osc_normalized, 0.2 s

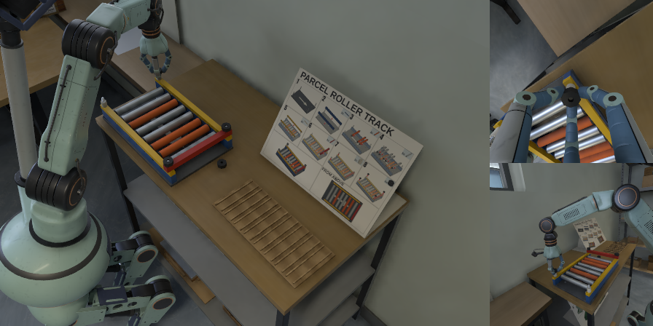R 376 396 95, 0 1 -100, 67 -74 -1, 22, tips 0 -21 146, 16 10 147, -15 10 146. Base. Camera 83 -930 1108, 28 60 -75, 90 -43 0

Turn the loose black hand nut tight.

[-0.005, 0.003, 0.000, 0.000, -0.001, -0.717, 0.90, 0.000, 0.000, 0.000, 0.000, -0.006, 0.001, -0.005, -0.008, 0.003, 0.000, 0.000, 0.000]
